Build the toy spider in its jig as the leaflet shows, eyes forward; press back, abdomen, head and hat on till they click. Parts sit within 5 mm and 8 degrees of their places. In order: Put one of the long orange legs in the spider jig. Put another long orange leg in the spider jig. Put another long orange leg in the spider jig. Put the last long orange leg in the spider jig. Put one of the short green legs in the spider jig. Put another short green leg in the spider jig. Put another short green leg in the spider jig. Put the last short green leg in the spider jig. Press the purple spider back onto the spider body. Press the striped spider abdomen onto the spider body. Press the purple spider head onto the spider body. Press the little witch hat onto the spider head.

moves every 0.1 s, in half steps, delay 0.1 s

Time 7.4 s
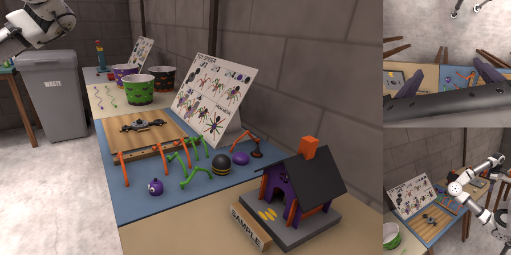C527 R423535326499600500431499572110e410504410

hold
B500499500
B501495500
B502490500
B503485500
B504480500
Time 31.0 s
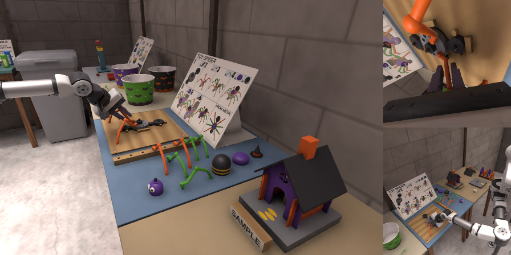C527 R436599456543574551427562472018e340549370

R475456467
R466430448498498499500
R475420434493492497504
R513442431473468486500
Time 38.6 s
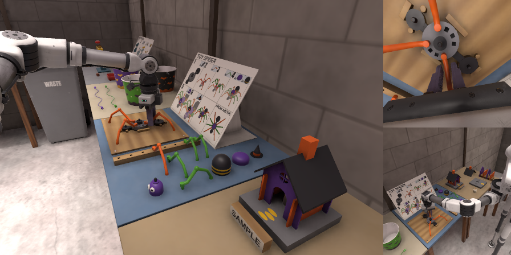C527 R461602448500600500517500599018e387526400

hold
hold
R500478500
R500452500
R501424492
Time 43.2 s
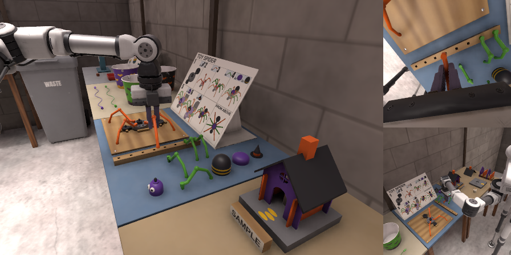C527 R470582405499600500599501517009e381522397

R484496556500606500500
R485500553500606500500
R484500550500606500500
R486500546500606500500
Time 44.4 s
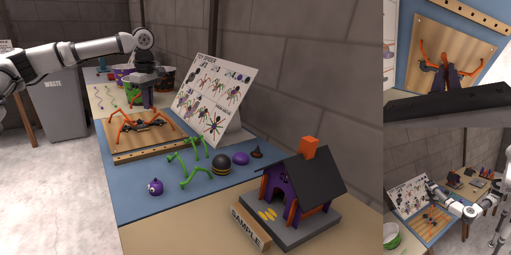C527 R461580438500600499441499419009e381536400

R486500551500606500500
R485500553501606498500
R483506558501606498500
R481516562503602499500
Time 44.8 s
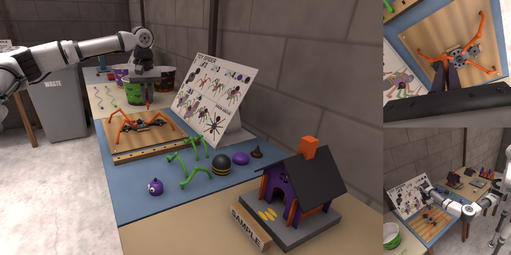C527 R458580449500600498401500487009e384535401

R483546558502578501500
R487572549502550501500
R491576529500526500500
R498562510
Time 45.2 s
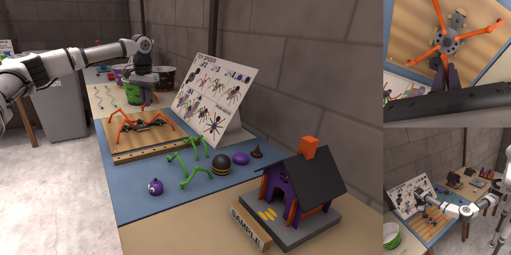C527 R454589461499600498410500544009e388540403

R502534501
R501512498
hold
hold
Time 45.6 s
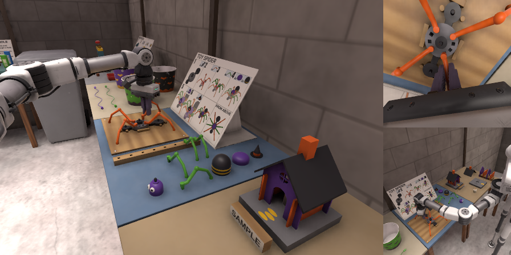C527 R454598462500600498412500547009e388545403

R501502503503500499500
R503504503
R501508503501500498500
R500510500
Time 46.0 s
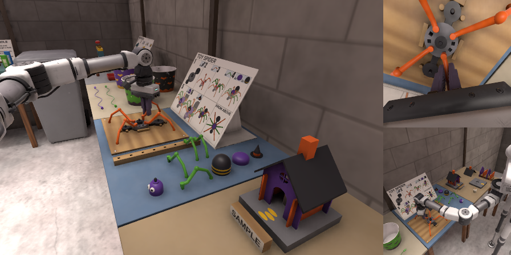C527 R454598462500600499412500547009e387545403

R500512500
R500512500
R500512500
R500512500
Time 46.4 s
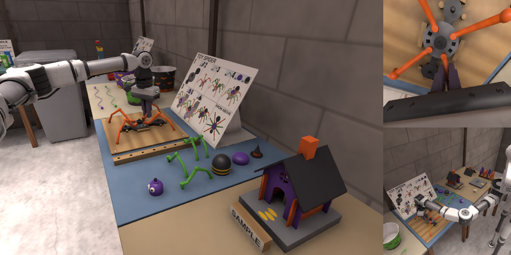C527 R454601463501600499412501547009e387546403

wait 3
R500500500500500500510
R500500500500500500508
hold
hold
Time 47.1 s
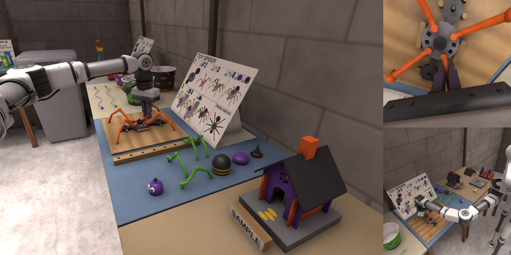C527 R454602463501600499412501547009e387547403

hold
hold
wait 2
R500476500
R502448496
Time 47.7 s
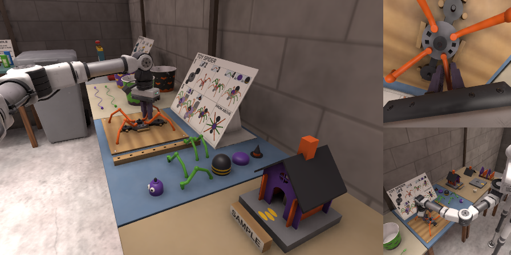C527 R454602463501600499412501547017e387547403

R510424478500502500500
R521418453500506500509
R536442420500510500500
R547474394501514498500
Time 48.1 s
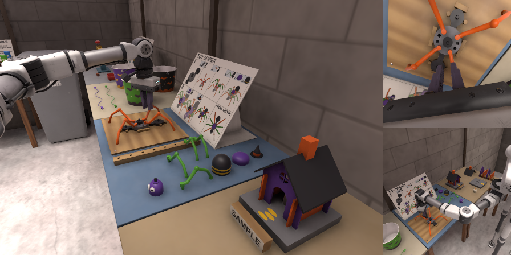C527 R457588458501600500413501549017e386540402

R552494383501518498500e486506496
R553500381501520498500
R555502382501522498500
R558500381501524498500
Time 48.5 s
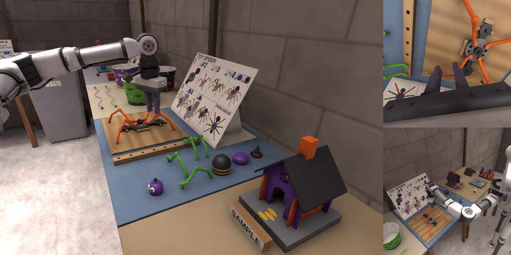C527 R467584434502600501420501559026e383539401

R556500380501524498500
R556502380501526498500
R556502380501526498500
R556500380502524496500
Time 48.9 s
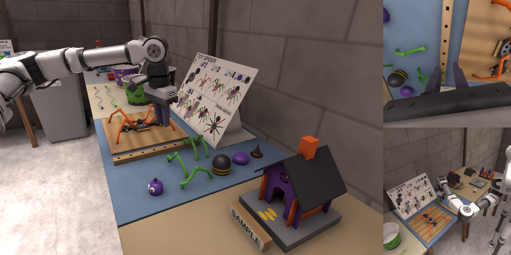C527 R479584408503600502432501573026e388538402

R556500380502522496500
R555502382501520498500
R553504386498516499500
R549506395498514499500
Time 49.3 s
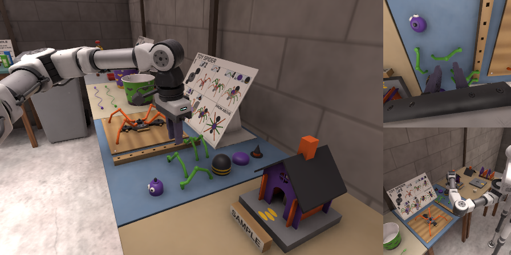C527 R491584382505600504445500583026e402536405

R535516426e563504502
R521526459501504498500e537514501
R510520483e517516501
Re504504500
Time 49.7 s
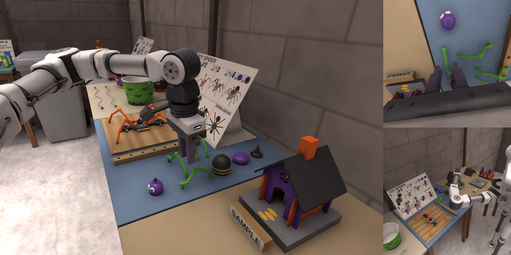C527 R499588365506600503451500587026e416536405

hold
hold
hold
hold
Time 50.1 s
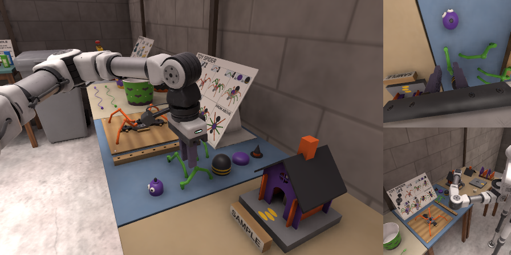C527 R499588365506600503451500587026e416537405

R503520503
R506542507499500502500
R507560508
R506564505
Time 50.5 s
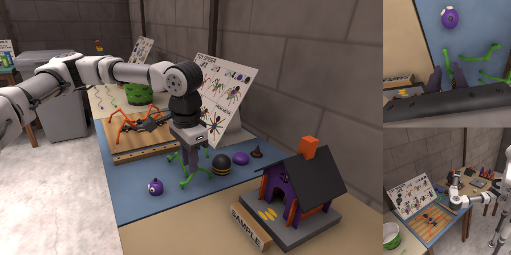C527 R500594366506600503451500587026e417539406

R503552503
R502536501
R502518501
hold
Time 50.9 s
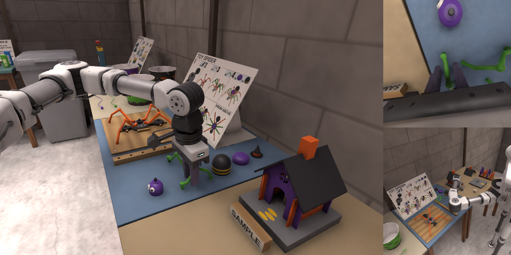C527 R501605366506600503451500587026e417544406

hold
R500500500500500500474
hold
hold
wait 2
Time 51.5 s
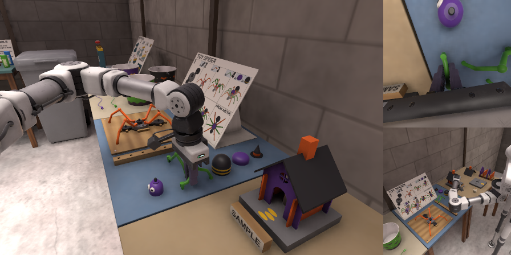C527 R501605366506600503451500587009e418545406

hold
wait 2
R500480500
R500454500
R497422503
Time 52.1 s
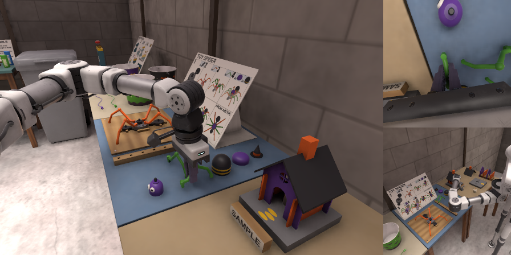C527 R501602366506600503451500587009e418544406

R492402514500498500500e488458497
R472412549500490500500
R453436586497480501500
R439466611497470501500
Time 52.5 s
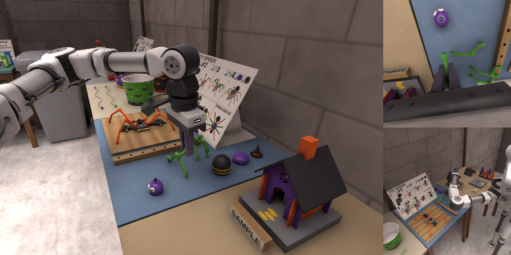C527 R497583374506600503446501584009e413536405

R433488619497462501500
R431498620497456501500
R433500621497454501500
R433500621497450503500
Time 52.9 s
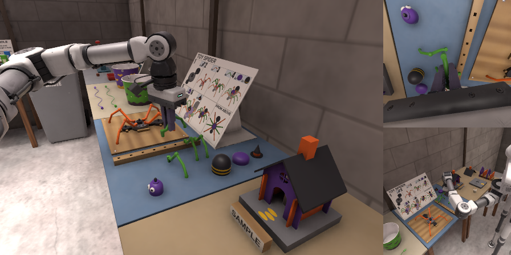C527 R483580399505600502424503565009e393536403

R433498619497448503500
R433498619499448502500
R433498621499450502500
R433498621498452504500
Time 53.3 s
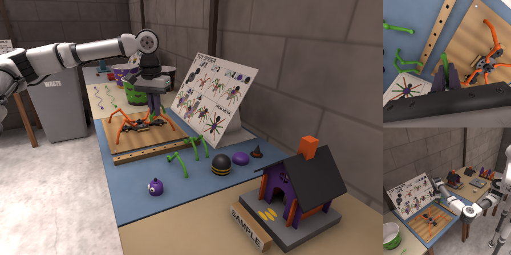C527 R468580425503600500405503531009e382536400

R433500619498454504500
R436502618501460503500
R437510616502466501500
R450542596502476501500
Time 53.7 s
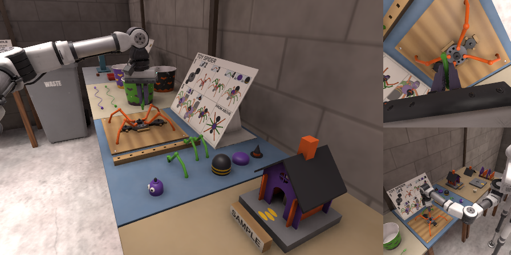C527 R453580451501600499400501499009e380535400

R464574570502486501500
R483578538502494501500
R497564512
R503536499
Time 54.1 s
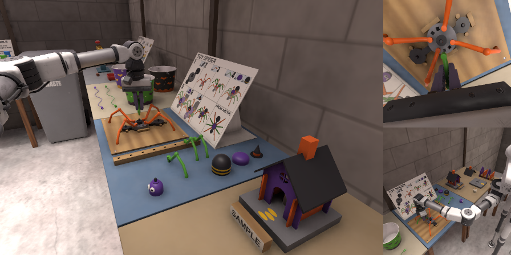C527 R446594464501600499401500489009e382541401

R503512499500500500500
hold
hold
R500502500
R500506500
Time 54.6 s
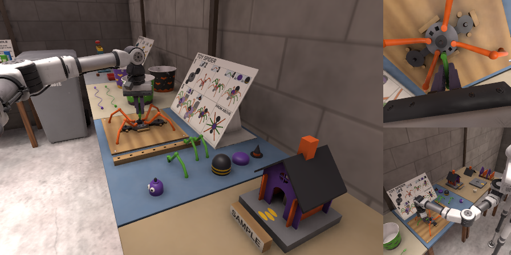C527 R447597464501600500401501489009e382543401

R500510500
R500512500
R500512500
R500512500
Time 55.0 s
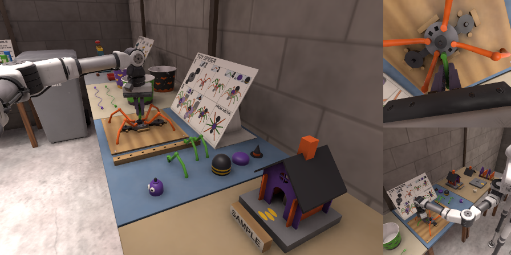C527 R447599464500600500401500490009e382544401

R500512500
R500510500
R500506500
hold
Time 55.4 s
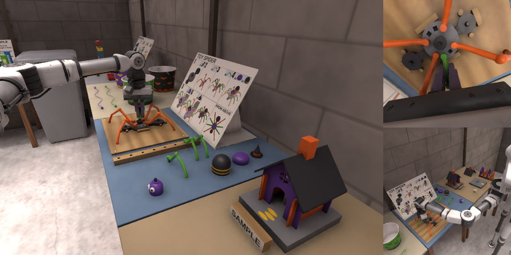C527 R447602464501600500401501490009e382545401

hold
R500500500500500500510
R500500500500500500508
hold
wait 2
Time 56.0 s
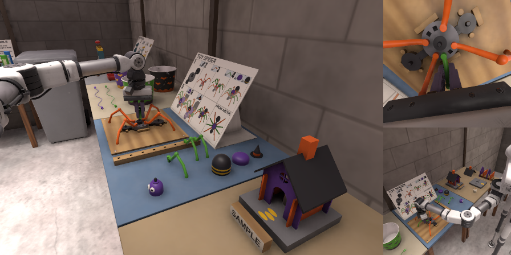C527 R447602464501600500401501490017e382546401

hold
hold
hold
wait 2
R500474500
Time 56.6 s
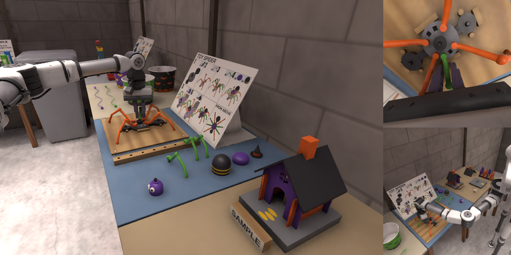C527 R447602464501600500401501490017e382546401

R503446497500498500500
R519426487500486500500
R535422472499470502505
R554444458498442499500e520476505
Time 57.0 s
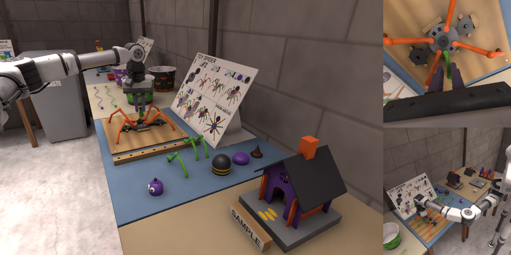C527 R448592463501600500401500485017e383541401

R564474450498414499500e520490505
R564494450497402501500e524494506
R558498454497400501500
R552500458498398499500
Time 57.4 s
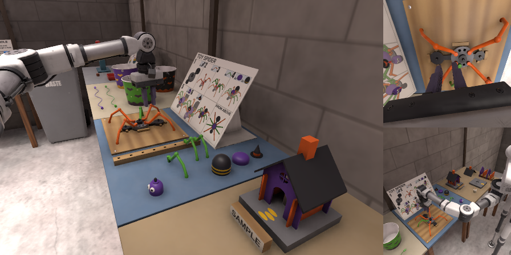C527 R461584453500600499425500434022e388536402

R551500459500398500500
R548500460500400500500
R548500462498400499500
R547500464498398499500
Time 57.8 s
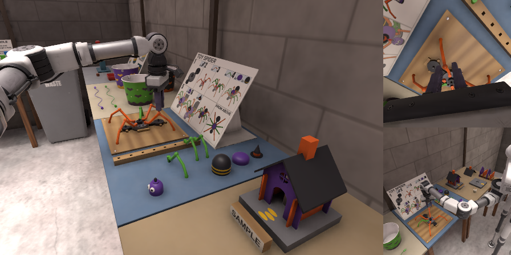C527 R472584444500600500490500400022e392534403

R547500464498398499500
R548500462500400500500
R548500462499400502500
R550500461497398501500
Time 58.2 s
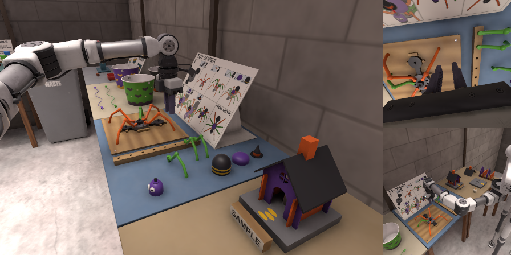C527 R482584436500600499562499421022e398531404

R551500459498398499500
R555500455500400500500
R558500454500402500500e544490500
R563502452500406500500
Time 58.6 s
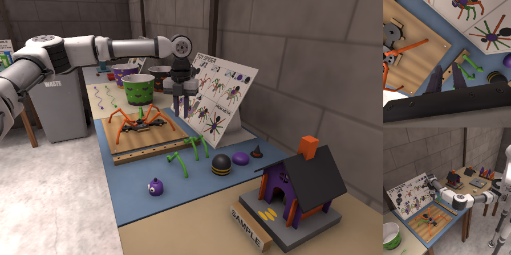C527 R493584427500600499599500485022e407528404

R561506451500418500500
R548516462500448500500
R528524477498476499500
R513518490498492499500
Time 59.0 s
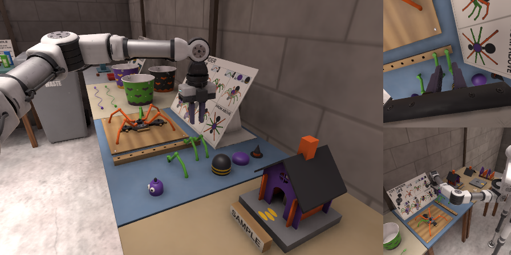C527 R506586417500600500591500541022e417526403

R503506497
hold
hold
R498520499
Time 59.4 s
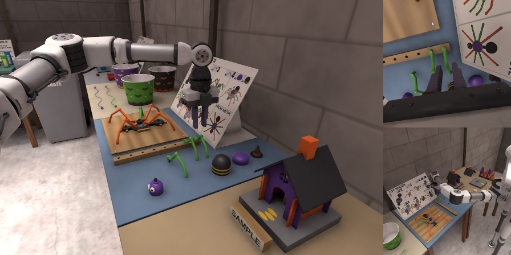C527 R507588416500600499590501545022e418527404

R497540497502502501500
R497556497
R496560498
R498552499
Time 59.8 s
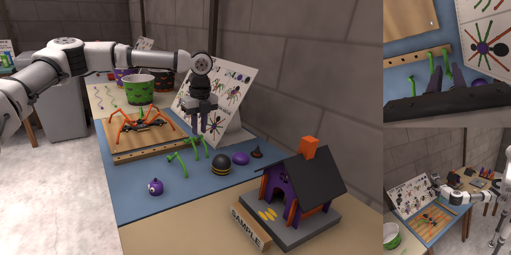C527 R507596415500600500590501544022e418530404

R500534500
R500516500
hold
R500500500
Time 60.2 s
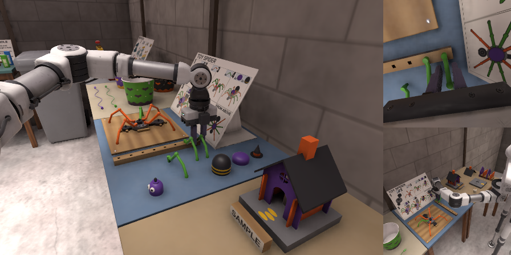C527 R507604415500600500590501544022e418534405

hold
R500500500500500500478
hold
hold
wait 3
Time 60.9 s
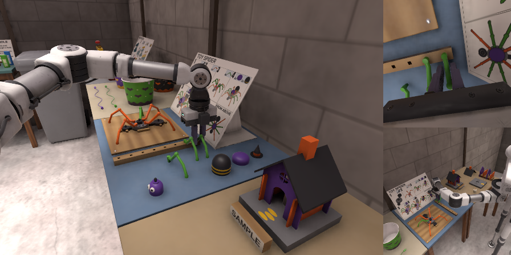C527 R506604415500600500590500544010e418534405

hold
hold
R500482500
R498460499
R489430504
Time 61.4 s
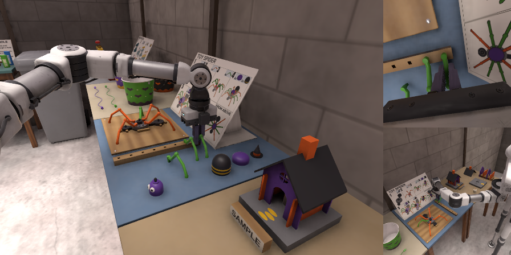C527 R507603415500600500590501544009e418533405

R477416512500498500500
R441430533500490500500
R405458551499482502500
R387482561500476500500
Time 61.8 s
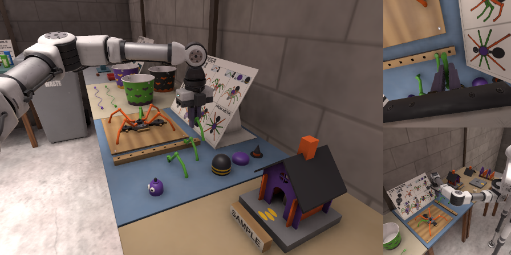C527 R500587419500600500588500547009e412525403

R384496562500472500500e405502488
R384502564500470500500
R385506565500472500500
R396524556500480500500
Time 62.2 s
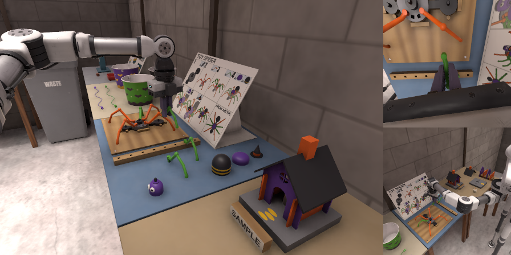C527 R475585432500600500577500563009e391525401

R413546547499486502500
R450556528
R484552511502498501500
R500532500
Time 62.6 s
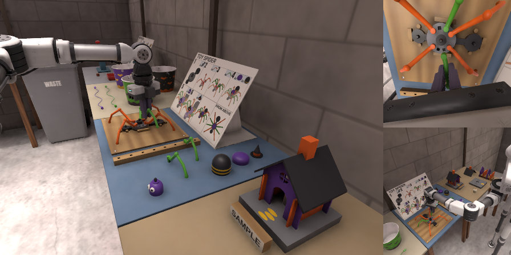C527 R457593442500600499570501572009e379528398

hold
R500500500
hold
hold
R501502498501498498500
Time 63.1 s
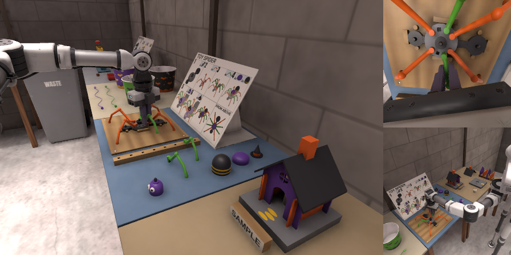C527 R457597442500600500570500572009e379530398

R502506496502496496500
R502508496501496498500
R503510499
R502514501
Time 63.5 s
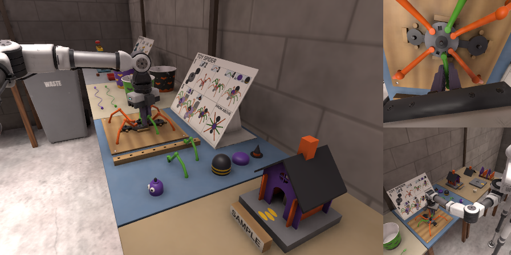C527 R457599441501600501568499573009e378531398

R500514500
R500512500
R500510500
R500506500
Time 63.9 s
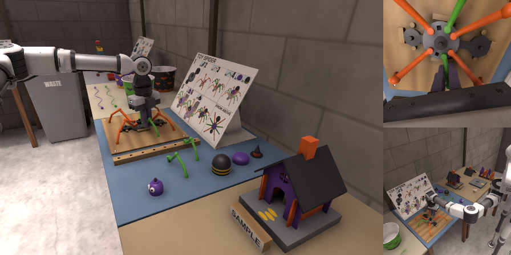C527 R458601441501600501568499573009e378532398

hold
hold
R500502500500500500510
R500502500500500500508
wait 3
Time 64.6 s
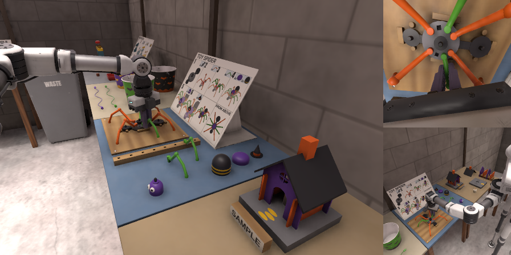C527 R458602441501600501568499573014e378533398

R500500500
hold
hold
R500474500
R501446498
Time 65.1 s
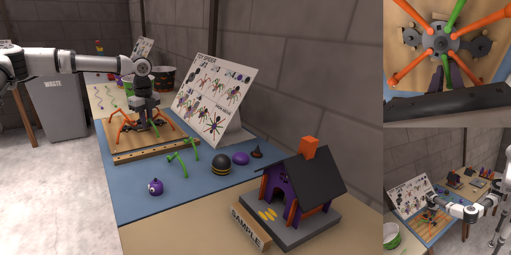C527 R458602441501600501568499573017e378533398

R504418486
R514406469498502499509
R534426434498506499500
R554458404496508498500e512480499
